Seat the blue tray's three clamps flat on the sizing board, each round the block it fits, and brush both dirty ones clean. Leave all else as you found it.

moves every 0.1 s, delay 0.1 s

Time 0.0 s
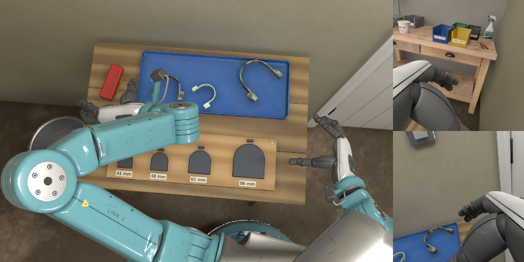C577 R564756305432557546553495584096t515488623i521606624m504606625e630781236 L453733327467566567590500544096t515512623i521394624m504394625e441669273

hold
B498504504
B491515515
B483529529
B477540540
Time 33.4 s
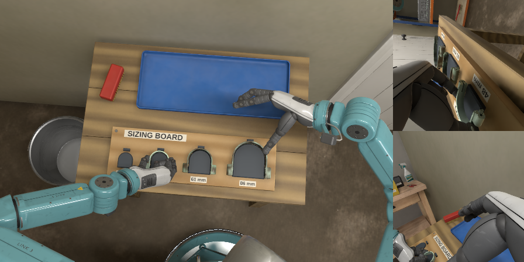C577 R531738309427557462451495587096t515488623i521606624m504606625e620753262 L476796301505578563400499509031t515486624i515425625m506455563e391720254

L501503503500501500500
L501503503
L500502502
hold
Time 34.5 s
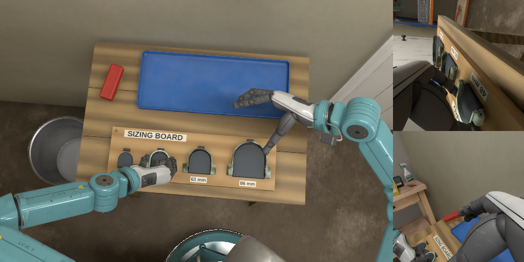C577 R531738309427557462451495587096t515488623i521606624m504606625e620753262 L476797302506578563400499510034t515488624i515422625m506455563e392720254

L500499499t500507500i500491500m500501504
L500498500t500512500i500486500m500502507
L500497500t500516500i500482500m500502507
L500494500t500516499i500484499m500500506
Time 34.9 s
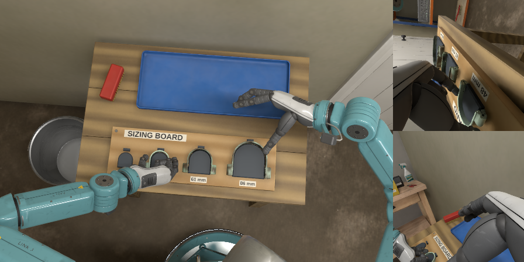C577 R531738309427557462451495587096t515488623i521606624m504606625e620753262 L476796301506578563400499510045t515495625i515414625m506457566e391720254

L500485500t500512498i500487498m500499505e497497492
L499475502e495495487
L494474508e495492487
L491478514m500500501e496492490
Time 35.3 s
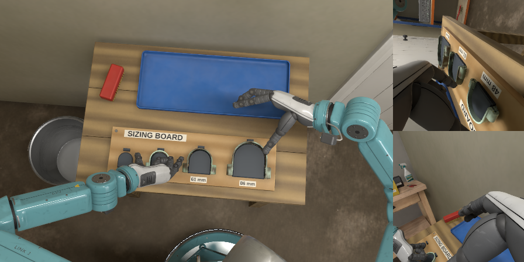C577 R531738309427557462451495587096t515488623i521606624m504606625e620753262 L476790302506578563400499510070t515511623i515396624m506457573e390718251

L493488511
L497496504
hold
hold
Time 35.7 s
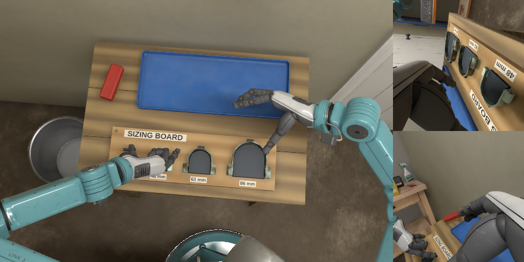C577 R531738309427557462451495587096t515488623i521606624m504606625e620753262 L473784306506578563401499510072t515512623i515395624m506457574e389716249

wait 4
Li501500500m500500502
Li503499500m499497518
Li504499500m498477541
Li505500500m498456544
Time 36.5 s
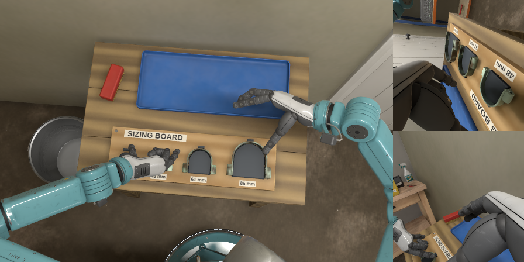C577 R531738309427557462451495587096t515488623i521606624m504606625e620753262 L473784306506578563400499510072t515512623i516395624m506457580e389716249

Lm499447531
Lm500459511
Lm500478501
Lm500490499
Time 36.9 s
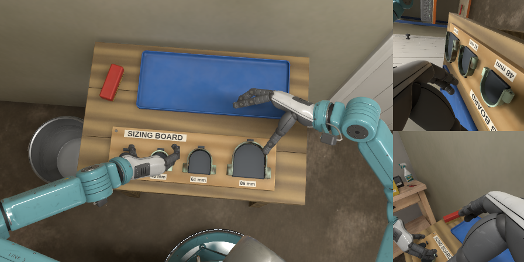C577 R531738309427557462451495587096t515488623i521606624m504606625e620753262 L473784305506578563400499510096t515512623i521395624m504400626e389716249

hold
hold
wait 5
L491501513500501500500t500489502i500511502m500506500
L482501526501503500500t500483502i500517502m500511500e500497501
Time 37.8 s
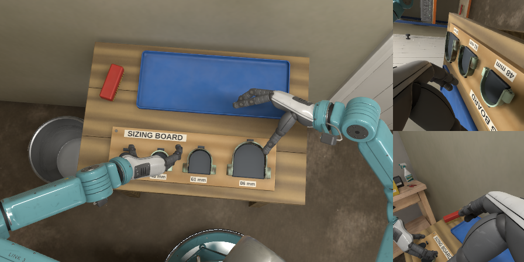C577 R531738309427557462451495587096t515488623i521606624m504606625e620753262 L473784306506578563400499510096t515513623i521395624m504394625e389716249

L478501532502504500500t500484501i500516501m500512500e500500501
L478501530502504500500t500489500i500512500m500512500e502502504
L478501531502504500500t500490500i500504500m500512500e502504505
L475501536503505499500t500494500i500505500m500512500
